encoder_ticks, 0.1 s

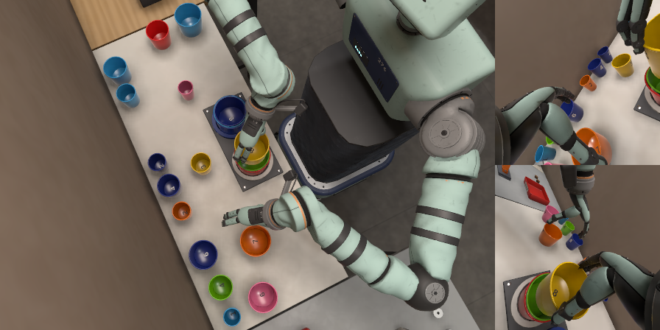R joints 116 44 -92 121 -136 71 -116, 438 35 168, 0 -1 -100, 86 51 -1, 79, tips 13 -10 104, 17 83 105, 4 82 106. L joints 63 67 -44 121 84 -87 73, 516 186 139, 0 -2 -100, -95 30 0, 81, tips 13 20 98, 18 -98 98, 3 -99 100. Torso joints 199. Base. Camera 546 259 1050, -9 -20 -98, -90 44 -1
3373,2543,1000,3421,505,2859,723,79,13,-10,104,17,83,105,4,82,106,2760,2813,1551,3420,3004,1058,2883,81,13,20,98,18,-98,98,3,-99,100,199,0,0,2048

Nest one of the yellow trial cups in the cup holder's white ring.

3370,2534,1000,3419,498,2856,728,65,13,1,106,17,76,107,4,78,106,2691,2848,1567,3393,2953,1122,2832,81,13,20,98,18,-98,98,3,-99,100,199,0,0,2048
